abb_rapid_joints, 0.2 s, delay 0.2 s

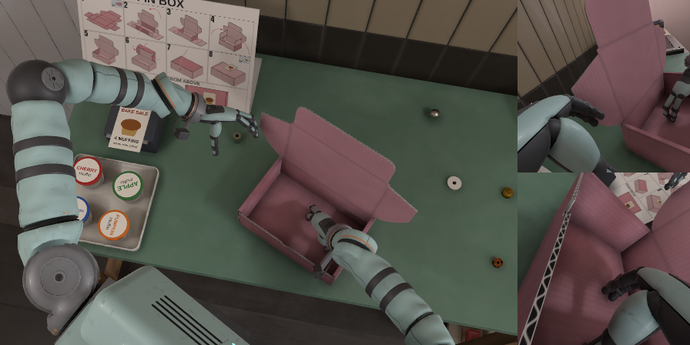R joints 58 34 -80 87 63 -38 25, 457 -13 13, 1 1 -100, 51 86 1, 75, tips 12 -5 104, 17 83 105, 3 82 104. L joints 97 70 -131 95 24 27 88, 484 237 162, -18 -47 -87, -87 49 -9, 81, tips 13 9 104, 18 -87 105, 3 -87 105. Torso joints 298. Base. Camera 69 -109 1347, 30 21 -93, 57 -82 0
T_ROB_R: MoveAbsJ [58.1,34.1,-80.5,86.6,62.6,-38.4,24.6], vmax, fine, tool0;
T_ROB_R: g_MoveTo 74.6;
T_ROB_R: Set_thumb [12.2,-4.7,104.4];
T_ROB_R: Set_index [17.5,82.6,105.3];
T_ROB_R: Set_middle [3.3,82.3,104.3];
T_ROB_L: MoveAbsJ [96.8,69.8,-131.3,95.3,23.6,26.8,88.3], vmax, fine, tool0;
T_ROB_L: g_MoveTo 80.6;
T_ROB_L: Set_thumb [12.7,8.8,103.6];
T_ROB_L: Set_index [17.6,-87.1,104.6];
T_ROB_L: Set_middle [3.0,-87.1,104.8];
Set_torso [297.9];
Set_base [0.0,0.0,0.0];

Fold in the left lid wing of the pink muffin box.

T_ROB_R: MoveAbsJ [57.1,33.7,-80.9,85.1,62.2,-36.6,23.0], vmax, fine, tool0;
T_ROB_R: g_MoveTo 74.8;
T_ROB_R: Set_thumb [13.0,-4.1,104.6];
T_ROB_R: Set_index [17.6,81.8,106.0];
T_ROB_R: Set_middle [3.2,83.7,105.4];
T_ROB_L: MoveAbsJ [90.6,70.4,-126.5,90.6,32.6,30.6,91.4], vmax, fine, tool0;
T_ROB_L: Set_thumb [12.8,8.8,103.6];
T_ROB_L: Set_index [17.6,-87.3,104.5];
T_ROB_L: Set_middle [3.1,-88.0,104.5];
Set_torso [297.0];
Set_base [0.0,0.1,0.0];
